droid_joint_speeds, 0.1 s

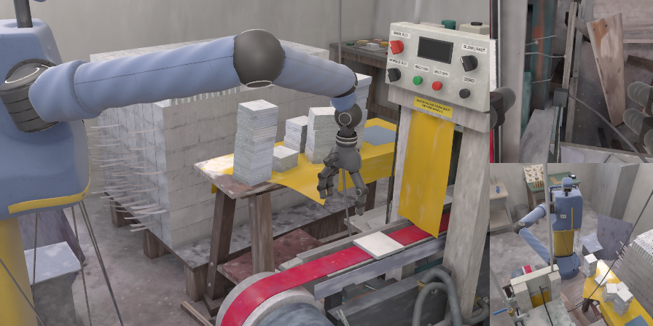R joints 108 32 -123 83 -69 17 30, 890 -283 921, 0 0 -100, -33 94 0, 114, tips 0 -69 177, 15 67 178, -15 67 178. Torso joints 683. Base. Camera 221 -1607 1655, 25 89 -39, 96 -27 -1

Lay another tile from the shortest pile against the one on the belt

[-0.05, -0.28, 0.07, 0.00, 0.02, 0.02, 0.18, 0.25, 0.000, 0.000, 0.000, 0.000, 0.000, 0.000, 0.000, 0.000, 0.000, 0.014, 0.000, 0.000, 0.00]
